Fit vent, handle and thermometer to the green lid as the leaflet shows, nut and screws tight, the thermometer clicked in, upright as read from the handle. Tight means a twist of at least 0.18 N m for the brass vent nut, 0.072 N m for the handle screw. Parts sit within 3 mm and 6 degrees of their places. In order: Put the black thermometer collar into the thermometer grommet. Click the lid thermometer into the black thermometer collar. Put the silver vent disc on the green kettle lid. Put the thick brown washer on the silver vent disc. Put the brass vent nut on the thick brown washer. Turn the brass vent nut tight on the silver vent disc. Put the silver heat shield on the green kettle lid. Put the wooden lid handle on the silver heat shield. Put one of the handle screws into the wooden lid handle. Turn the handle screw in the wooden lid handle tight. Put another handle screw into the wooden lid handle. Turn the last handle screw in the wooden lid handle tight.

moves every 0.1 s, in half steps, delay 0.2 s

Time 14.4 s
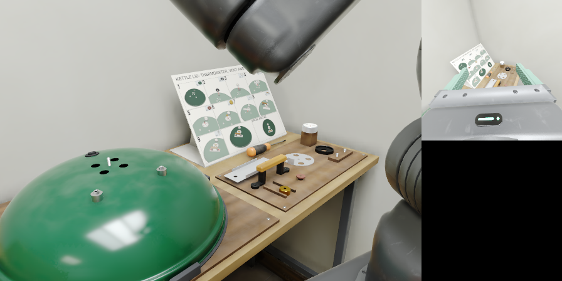C521 R520501380531516594594505467110e567429320

hold
R503500504498504504500
R507502508495510509500
R513508514492518519500
R519518519492528527500
R522526523490536535500
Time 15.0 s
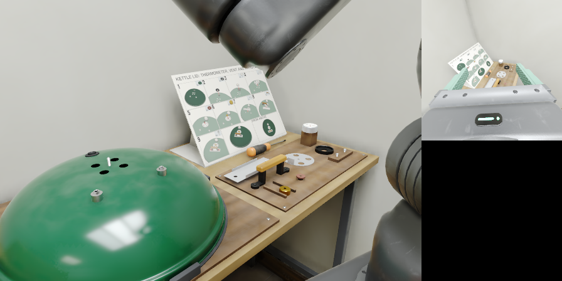C521 R521501381535520591592509462110e567429320

R521532525490540540500
R522534523490544543500
R519532519491546541500
R515530518493546542500
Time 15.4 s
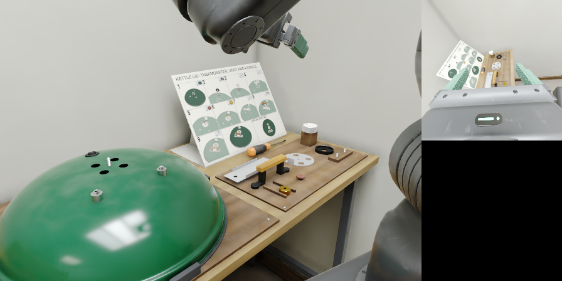C521 R526508387551539577572529437110e564429320

R511530517496546541500
R509528516497546539500
R505526516499546540500
R502524517499548540500
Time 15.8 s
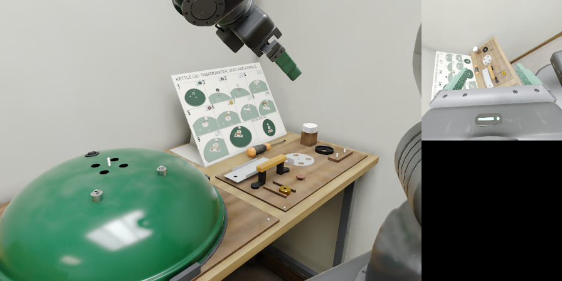C521 R529515391559560554533543416110e561430321

R498524520500548538500
R496522520500548537500
R495522522501550535500
R495522527501552535500
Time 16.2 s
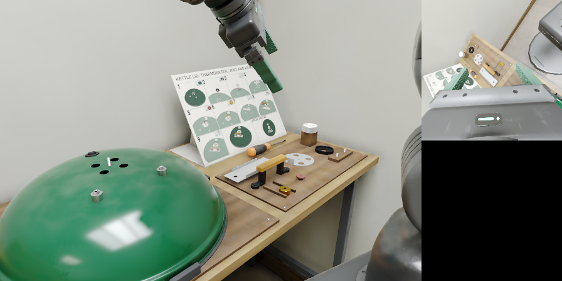C521 R529520395554578532487546412110e558430324

R493520530501552535500
R492520532501552532500
R491520534502552530496
R491520538502554530500
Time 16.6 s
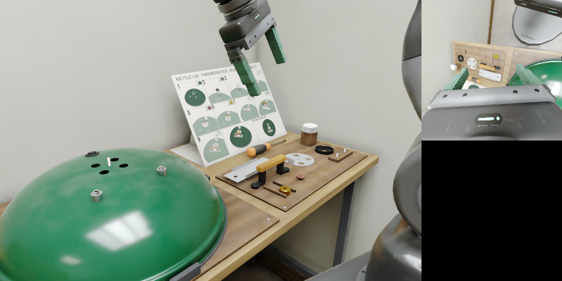C521 R527525401541590513442537427110e555430329

R493520542500554530495
R495520547499554527500
R497522551499556527500
R501524553497556526500
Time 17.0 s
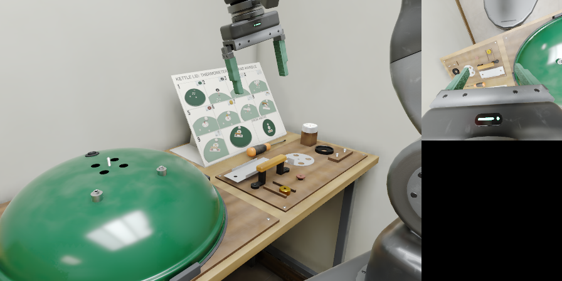C521 R526530410522598500411520459105e552432336

R504524555498556524496
R507526558496558523500
R512528561496558525497
R517532564495556522500
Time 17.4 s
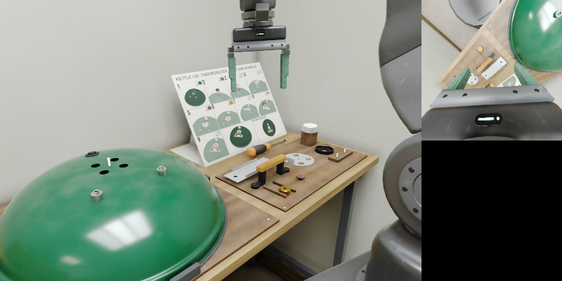C521 R526535422501600493400501501101e550434346

R524534565493556521497
R528536565493558521500
R535540565493558521497
R540542565491558520500
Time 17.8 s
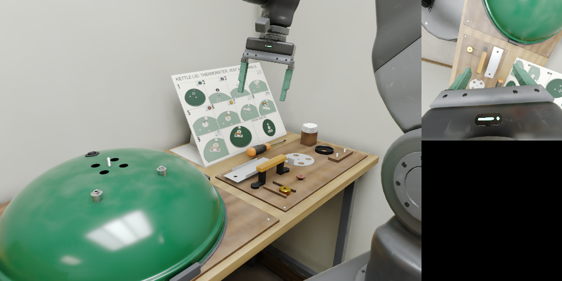C521 R530543437480598492412485544095e551438360

R546542566490558522497
R551542564490556522500
R559540564491556520497
R564540562490558522500
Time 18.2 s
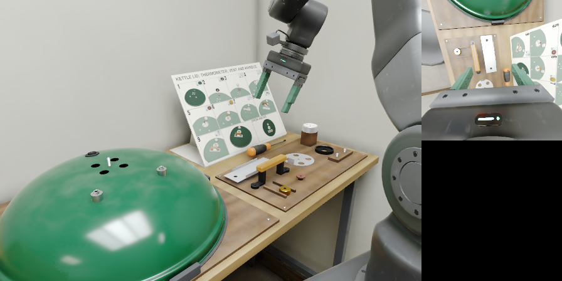C521 R539553452461592498443478579089e557445374

R569542561490558522497
R574542561490556522500
R579540556490556522497
R587540554490556522500
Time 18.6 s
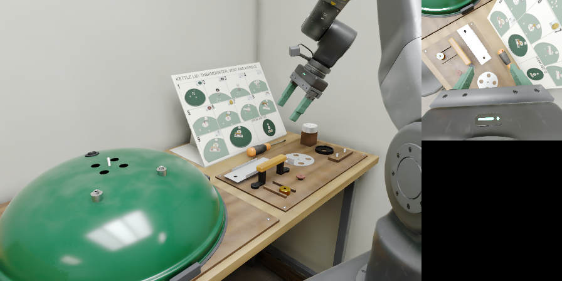C521 R554562467448585511487479597083e567453387

R591540550491556525497
R596542545491556525500
R599544540492554523500
R584550530494544519500
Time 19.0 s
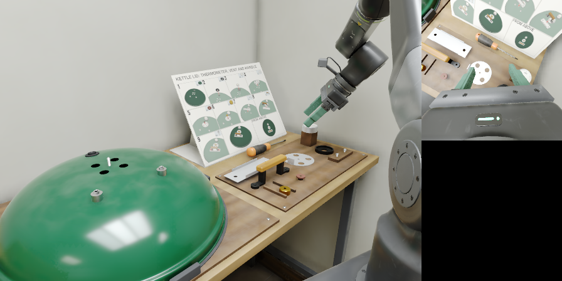C521 R574572479442576529532489594077e581463396

R560556519497532514500
R534554509498518508500
R515542501501508503500
R504526497
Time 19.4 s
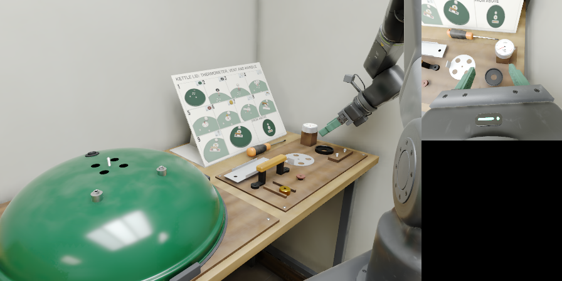C521 R591584485442570543559500580077e594473402

R499510497
hold
hold
hold
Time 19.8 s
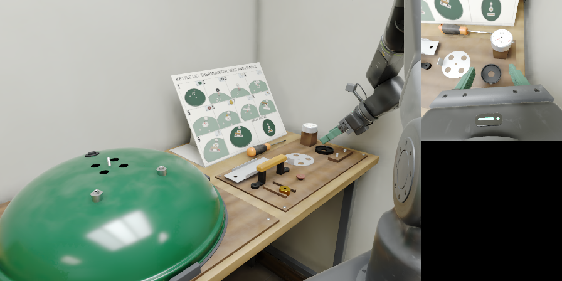C521 R592589485443569544561500579077e596477404

hold
hold
R498496495
R498494495
R499496497
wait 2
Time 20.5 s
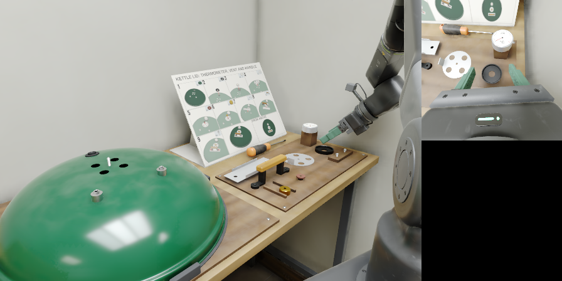C521 R592588485443569544561500579077e596477404

R496508498
R494522499
R490534501
R490538501498500499500
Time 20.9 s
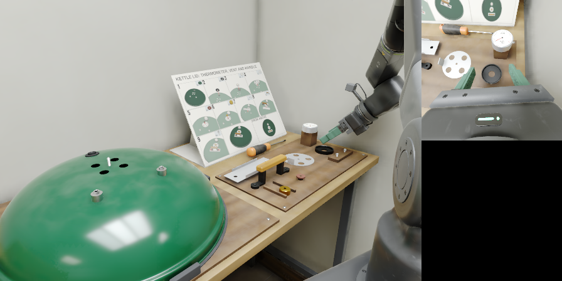C521 R592589485443569544561500579077e596477404

R494530499
R496518498
R499510497
hold
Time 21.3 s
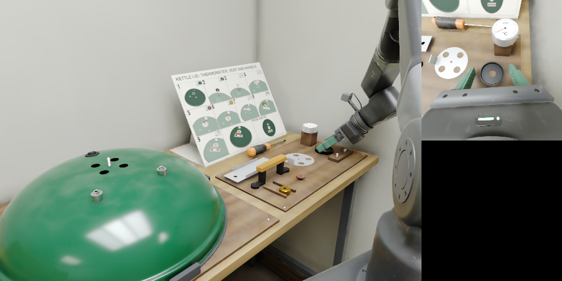C521 R590597486443570543561500579077e596482408

hold
R499496497502500501460
R499496497502500501460
R499498497500500500460
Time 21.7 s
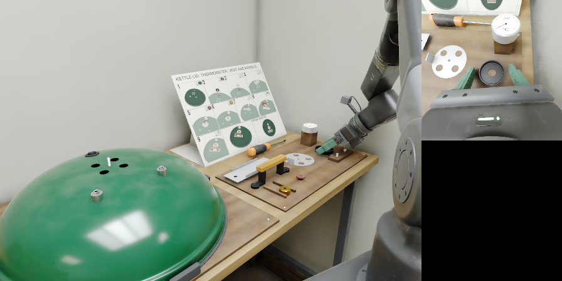C521 R590599486443570543561500579077e596483408

hold
hold
R498498499500500500460
R499498497500500500490
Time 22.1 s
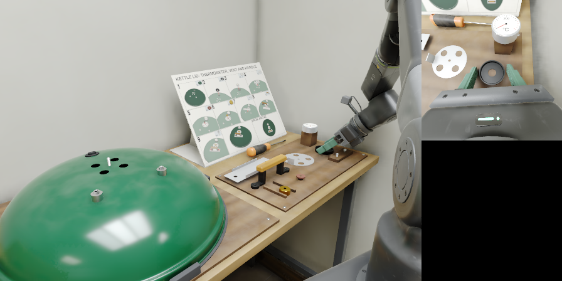C521 R590599486443570544561500579058e596483408

R499498497500500500490
R501498498500500500490
hold
hold
hold
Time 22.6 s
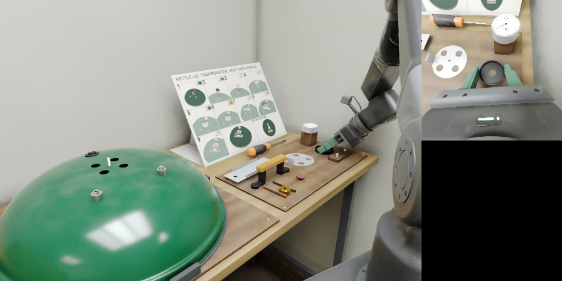C521 R590598486443570543561501579058e596483408

hold
R498478499
R492462498
R458458493498496499500
R422464489494492499500
R395468484491490500500
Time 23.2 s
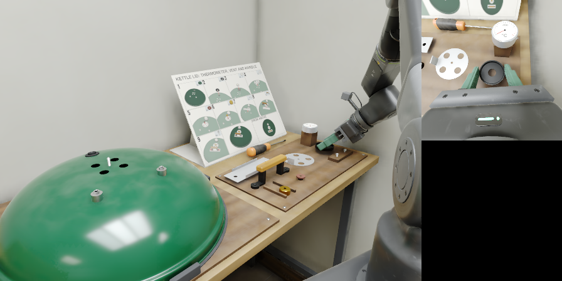C521 R590594486443570543561501579058e595481407

R381472476491490500500
R378472470491490500500
R378472465492488498500
R381472460492488498500
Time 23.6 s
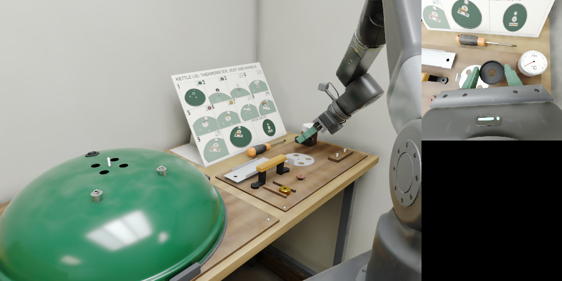C521 R568588483441572535556505583058e582473405

R382472454492488498500
R385472448492488498500
R386472447492488498500
R386472445495488497500
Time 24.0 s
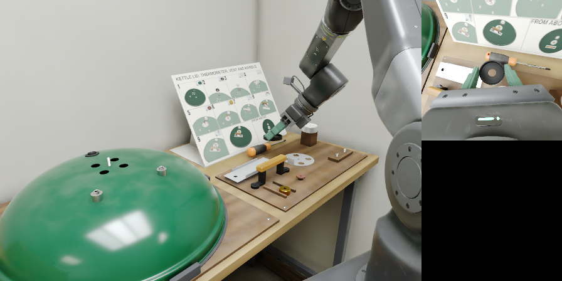C521 R541582474439575526548509587058e566465400

R386472445496488498500
R387472443496488498500
R388472441496488498500
R389470440499488497500
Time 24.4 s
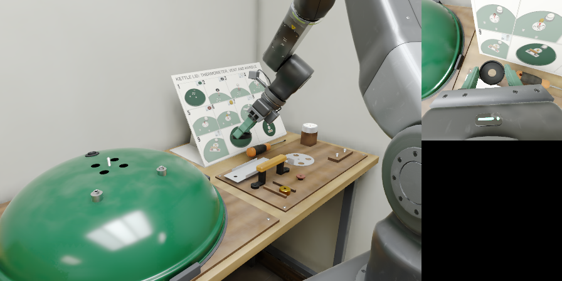C521 R516576463439577517540513591058e552459392

R391468441501488498500
R391468441500488500500
R392470439500488500500
R393468437502488501500
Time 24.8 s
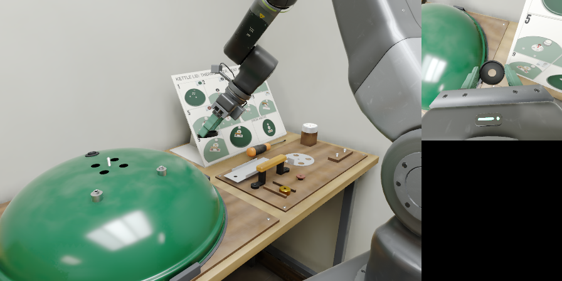C521 R491570450439579510532513594058e540453382

R396466432502488501500
R400466429504488502500
R403466427503488504500
R416470429501488503500
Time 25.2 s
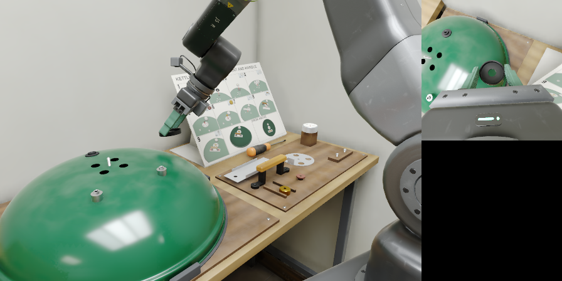C521 R466563436439579505524512596058e530450372

R431476435501490503500
R456494455501494503500
R478512477
R493514492
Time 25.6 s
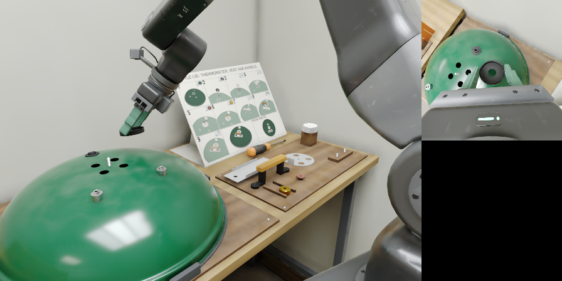C521 R447557421437578501515511598058e523448363

hold
hold
hold
hold
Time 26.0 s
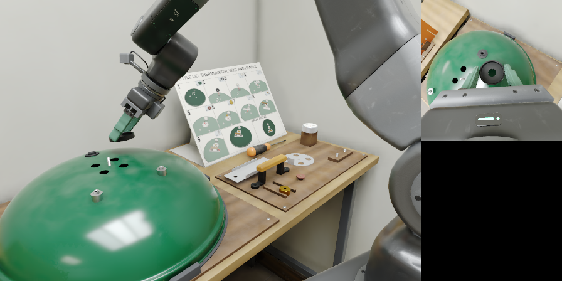C521 R444559418437578500514511598058e521449363

hold
R504498500
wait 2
R503500499
hold
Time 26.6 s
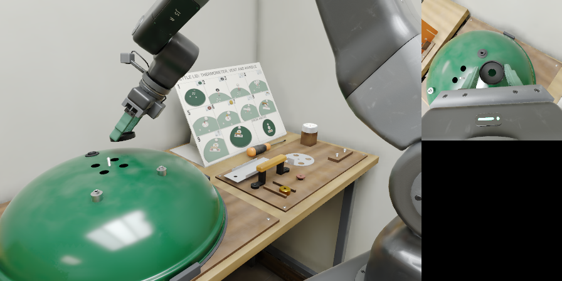C521 R444559418437577501514511598058e521449363

hold
R487500495
R469502490
R453506486
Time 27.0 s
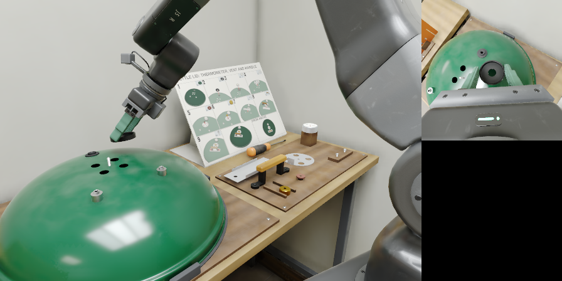C521 R444559418437577501514511598058e521449363

R442506485501500498500
R442506485
R449506486
R467510489502500501500
